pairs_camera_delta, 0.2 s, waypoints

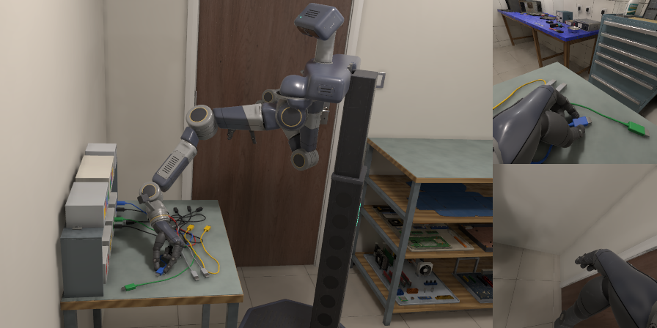R -20 -111 2239, -8 93 36, -95 -18 26, 96, tips 15 -12 123, 21 106 124, 4 106 125, -13 107 122, -28 104 102. L -246 301 1454, -26 92 -30, -95 -18 26, 4, tips 16 -34 124, 16 -61 126, 7 -44 64, -10 -43 57, -22 -41 52. Base. Camera 834, 8 -93 -36

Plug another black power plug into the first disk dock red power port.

R: position x=+0 y=+0 z=+0 | L: position x=-1 y=+1 z=+1 rotation rx=+0.2 ry=+0.2 rz=+0.1 grip=-4 thumb thumb_x=+0 thumb_y=-1 thumb_z=+0 index index_x=+0 index_y=+1 index_z=+0 middle middle_x=+0 middle_y=+0 middle_z=-1 ring ring_x=+0 ring_y=+0 ring_z=-1 little little_x=+0 little_y=+0 little_z=+0 | base forward=+0 left=+0 turn_left=+0.0
